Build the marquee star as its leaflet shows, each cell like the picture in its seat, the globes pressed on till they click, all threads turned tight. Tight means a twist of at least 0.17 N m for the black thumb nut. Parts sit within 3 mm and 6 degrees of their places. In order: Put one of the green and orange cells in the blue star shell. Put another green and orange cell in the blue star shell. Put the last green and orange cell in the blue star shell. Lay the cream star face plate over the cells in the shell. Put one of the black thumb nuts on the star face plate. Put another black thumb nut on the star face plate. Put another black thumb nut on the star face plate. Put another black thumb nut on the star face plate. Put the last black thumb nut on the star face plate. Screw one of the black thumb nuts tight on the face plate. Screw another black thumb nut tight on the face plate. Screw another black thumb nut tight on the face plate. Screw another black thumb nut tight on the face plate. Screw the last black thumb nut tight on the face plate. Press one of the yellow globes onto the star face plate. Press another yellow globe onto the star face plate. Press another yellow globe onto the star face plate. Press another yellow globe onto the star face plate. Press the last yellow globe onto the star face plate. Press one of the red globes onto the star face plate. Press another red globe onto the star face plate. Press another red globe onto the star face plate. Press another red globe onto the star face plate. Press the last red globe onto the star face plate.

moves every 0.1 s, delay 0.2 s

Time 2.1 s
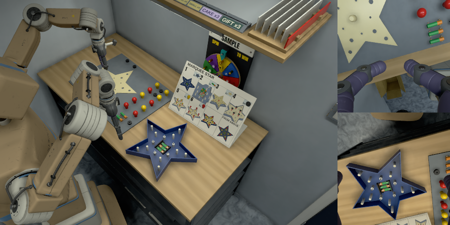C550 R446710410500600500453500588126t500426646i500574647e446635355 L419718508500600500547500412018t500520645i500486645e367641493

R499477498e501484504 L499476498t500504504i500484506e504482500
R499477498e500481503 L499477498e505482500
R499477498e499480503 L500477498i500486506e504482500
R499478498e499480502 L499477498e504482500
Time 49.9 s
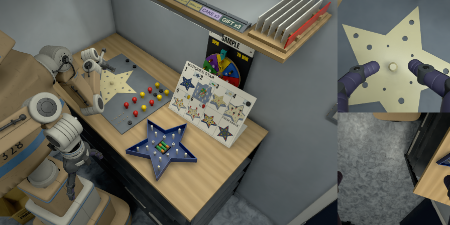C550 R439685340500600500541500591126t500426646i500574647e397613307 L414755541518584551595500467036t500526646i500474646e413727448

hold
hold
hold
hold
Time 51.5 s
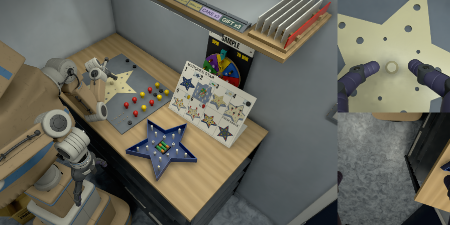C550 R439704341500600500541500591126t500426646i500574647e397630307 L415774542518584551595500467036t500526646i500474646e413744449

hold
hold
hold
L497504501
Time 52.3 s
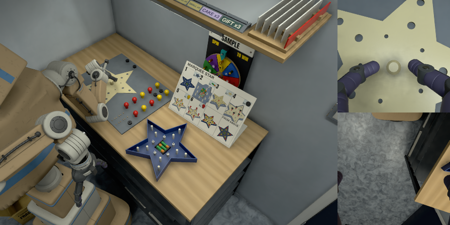C550 R439703341500600500541500591126t500426646i500574647e397631307 L414777543517584551595500468036t500526646i500474646e416744450

L499511499t500495500i500505500
L499506499
L498502499
Lt500495500i500505500
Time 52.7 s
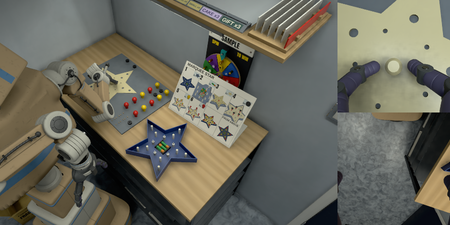C550 R439703341500600500541500591126t500426646i500574647e397631307 L414783543517584551595500468028t500522646i500478646e422742449

Li500505500
Lt500495500
Lt500495500i500505500
L499498500t500501500i500505500
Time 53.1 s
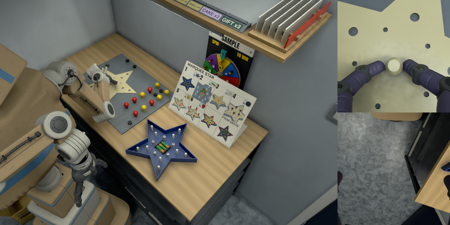C550 R439703341500600500541500591126t500426646i500574647e397631307 L414783542517584551595500468021t500519646i500482646e423742449

L498490500t500495498i500508497
L499480500t500486493i500521490
L502468497501502500500t500482493i500522490
L509462490500504500500t500487495i500515493
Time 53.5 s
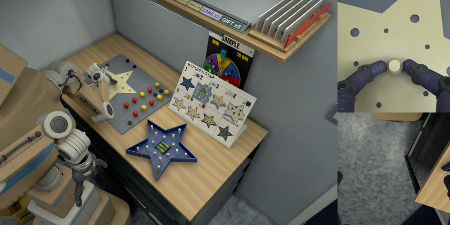C550 R439703341500600500541500591126t500426646i500574647e397631307 L414779543517584551595500468017t500518646i500485646e418743449

L522466478500507499500t500487495i500517493
L534475467500510499500t500484493i500521490
L542486459500513499500t500482492i500525487
L544494456500515500500t500480491i500529485e482501479
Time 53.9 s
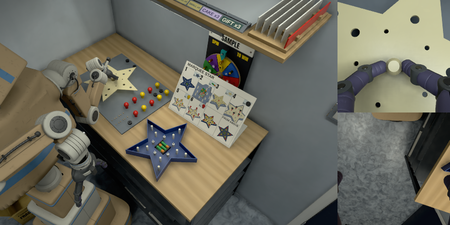C550 R439703341500600500541500591126t500426646i500574647e397631307 L425766533522584550591501458016t500517645i500484646e399747448

L544497455500516499500t500477489i500532482e490500478
R498499500 L543497454500517499500t500475487i500535480
L542497453499518499500
L540498453499519499500
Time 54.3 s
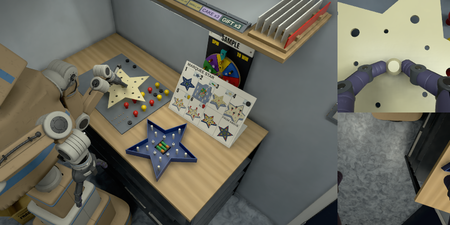C550 R439703341500600500541500591126t500426646i500574647e397631308 L440766516531584545581501441015t500516645i500484646e390747440

L540497450500520499500t500476488
L540497449500520499500
L538497449500520499500
L537497448499520498500
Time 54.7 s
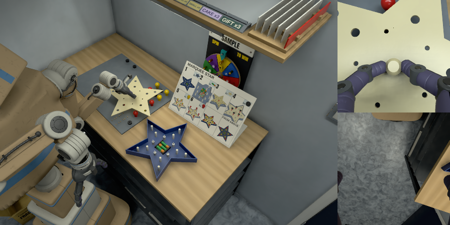C550 R439703341500600500541500591126t500426646i500574647e397631308 L456766497541584535563501423015t500516645i500484646e385746438

L536497447499521498500
L536497446500520499500
L535496445500520499500
L532497446500519499500
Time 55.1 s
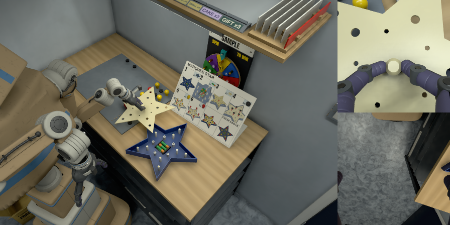C550 R439704341500600500541500591126t500426646i500574647e397631308 L473766473550584521537501407015t500516645i500484646e385747440

L531497444499518499500
L529497443499516499500
L529497441499515499500
L527498444500514499500
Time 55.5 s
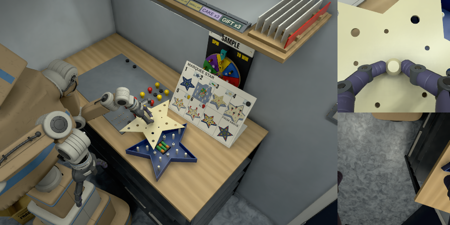C550 R439703341500600500541500591126t500426646i500574647e397631308 L484766453553584509517500401015t500516645i500484646e392747446

L524502448500512499500
L519507455499510499500
L512512470499507499500
L505513486
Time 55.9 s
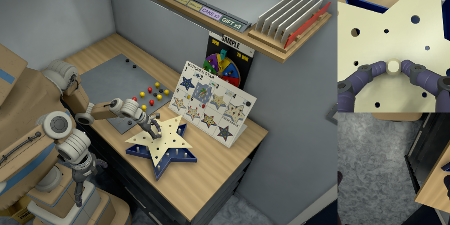C550 R439704341500600500541500591126t500426646i500574647e397631308 L494769430554584500500501400015t500516645i500484646e403746452

L501508496
hold
hold
hold
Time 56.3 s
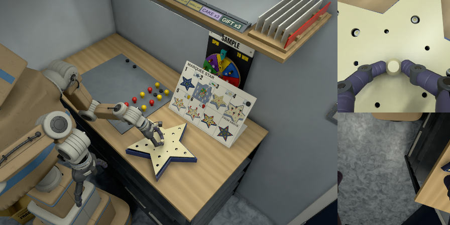C550 R439703341500600500541500591126t500426646i500574647e397631308 L495772428554584499498500400015t500516645i500484646e405746455

hold
L500496498500499500500
L501495498500498500500
L500497498
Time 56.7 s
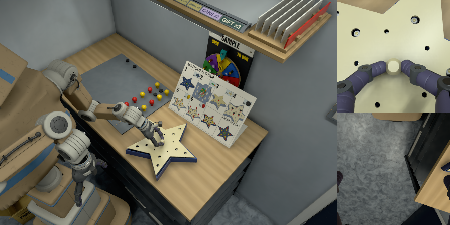C550 R439703341500600500541500591126t500426646i500574647e397631308 L495772428554584499499500400015t500516645i500484646e405746455

L499500499
L499502499
L499503500
L498504500
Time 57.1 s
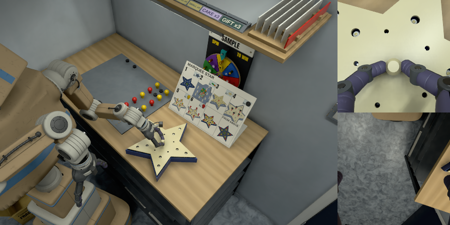C550 R439703341500600500541500591126t500426646i500574647e397631308 L495773428554584500500500400015t500516645i500484646e406745457

L498504500
hold
L499499499
hold
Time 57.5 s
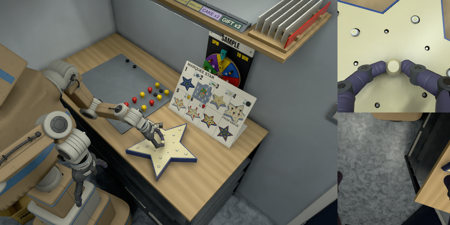C550 R439703341500600500541500591126t500426646i500574647e397631308 L495775428554584500500500400015t500516645i500484646e406745458

hold
L498501500
L498504500
L499504500
L499503499t500482492i500528486
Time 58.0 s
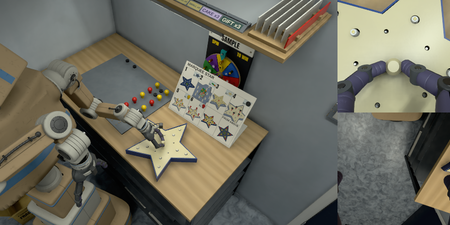C550 R439703341500600500541500591126t500426646i500574647e397631308 L495775428554584500500500400015t500516645i500484646e406745460

Lt500494498i500510497
Lt500501500i500499500
Lt500503500i500497500
Lt500504500i500496500
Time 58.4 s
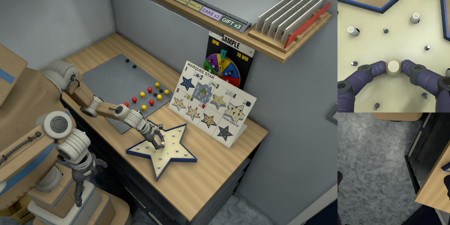C550 R439703341500600500541500591126t500426646i500574647e397631308 L495777428555584500500500400017t500517645i500484646e407744461

hold
hold
Lt500501500i500498500
L499497500t500502500i500497500
